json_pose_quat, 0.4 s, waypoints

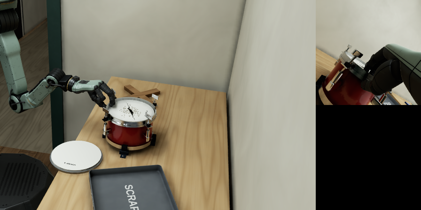R 581 -316 953, 64 -29 -71, 65 -30 70, 19, tips 19 38 149, 31 75 150, 8 77 149, -14 49 74. Base. Camera 579 -1891 1848, 12 86 -49, 99 -9 9
{"arm": {"position": [0.581, -0.316, 0.953], "rotation": [0.319, 0.780, 0.498, 0.205], "gripper": 0.019, "thumb": [0.019, 0.038, 0.149], "index": [0.031, 0.075, 0.150], "middle": [0.008, 0.077, 0.149], "ring": [-0.014, 0.049, 0.074]}, "base": [0.000, 0.000, 0.000]}

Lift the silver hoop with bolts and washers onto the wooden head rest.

{"arm": {"position": [0.581, -0.317, 0.953], "gripper": 0.023, "thumb": [0.019, 0.035, 0.148], "index": [0.031, 0.077, 0.150], "middle": [0.008, 0.078, 0.149], "ring": [-0.014, 0.048, 0.078]}}
